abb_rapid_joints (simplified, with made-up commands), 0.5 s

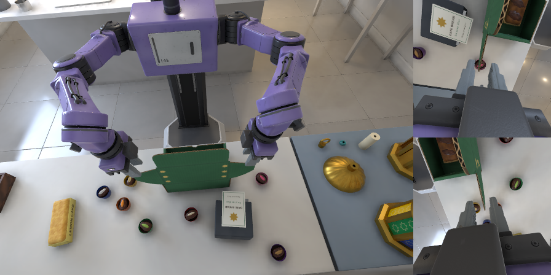R joints 102 16 97 48 -36 -126 -12, 635 -115 245, -1 15 -99, 100 2 0, 26. L joints 105 30 91 56 -33 -124 -16, 628 211 247, 0 -14 -99, -100 -2 0, 26. Torso joints 683. Base. Camera 885 91 777, -53 0 -85, 7 100 -4
T_ROB_R: MoveAbsJ [102.2,15.8,96.8,47.9,-36.2,-125.8,-12.1], v10, fine, tool0;
T_ROB_R: g_MoveTo 26.4;
T_ROB_L: MoveAbsJ [105.3,29.7,90.5,56.4,-32.5,-124.4,-16.2], v10, fine, tool0;
T_ROB_L: g_MoveTo 26.2;
Set_torso [682.7];
Set_base [0.0,0.0,0.0];

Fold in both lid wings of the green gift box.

T_ROB_R: MoveAbsJ [99.4,16.6,97.1,51.1,-40.2,-122.4,-12.4], v40, fine, tool0;
T_ROB_L: MoveAbsJ [103.0,30.5,90.0,58.9,-35.7,-120.5,-17.5], v40, fine, tool0;
Set_base [-0.1,0.0,0.0];
